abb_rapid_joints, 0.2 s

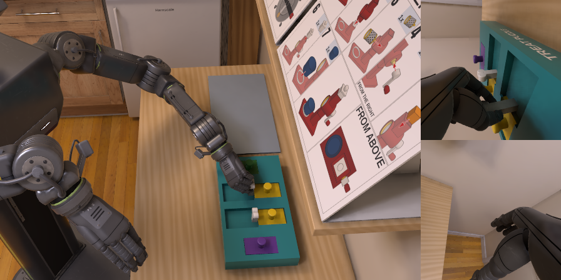R joints 140 40 -119 100 97 -68 56, 544 -165 414, 0 0 -100, 100 0 0, 81, tips 13 -10 103, 18 89 104, 3 90 105, -11 90 102, -24 88 86. L joints 24 47 -34 100 32 -40 -34, 602 275 70, 62 36 -70, -53 84 -3, 3, tips 13 -28 104, 13 -50 105, 6 -38 53, -9 -36 47, -18 -35 42. Torso joints 807. Base. Camera 857 -400 1093, -32 57 -76, 87 49 0
T_ROB_R: MoveAbsJ [140.3,40.1,-119.2,100.5,96.8,-68.2,56.5], vmax, fine, tool0;
T_ROB_R: g_MoveTo 80.6;
T_ROB_R: Set_thumb [12.6,-10.4,103.3];
T_ROB_R: Set_index [17.7,89.0,104.3];
T_ROB_R: Set_middle [3.3,89.6,105.3];
T_ROB_R: Set_ring [-10.5,89.9,102.2];
T_ROB_R: Set_little [-23.7,87.8,85.8];
T_ROB_L: MoveAbsJ [24.2,47.1,-33.5,100.1,32.0,-39.9,-34.4], vmax, fine, tool0;
T_ROB_L: g_MoveTo 2.9;
T_ROB_L: Set_thumb [13.1,-28.5,104.2];
T_ROB_L: Set_index [13.3,-50.0,105.2];
T_ROB_L: Set_middle [5.7,-38.0,52.9];
T_ROB_L: Set_ring [-8.9,-35.8,46.9];
T_ROB_L: Set_little [-18.4,-35.1,42.3];
Set_torso [806.7];
Set_base [0.0,0.0,0.0];

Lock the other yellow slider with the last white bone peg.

T_ROB_L: MoveAbsJ [23.7,46.7,-33.7,99.1,31.5,-38.8,-34.6], vmax, fine, tool0;
T_ROB_L: g_MoveTo 0.0;
T_ROB_L: Set_thumb [13.7,-40.6,100.4];
T_ROB_L: Set_index [15.1,-38.7,101.3];
T_ROB_L: Set_middle [5.7,-38.0,52.8];
T_ROB_L: Set_ring [-9.1,-36.0,46.8];
T_ROB_L: Set_little [-17.8,-34.7,42.6];
Set_base [-0.1,0.1,0.0];
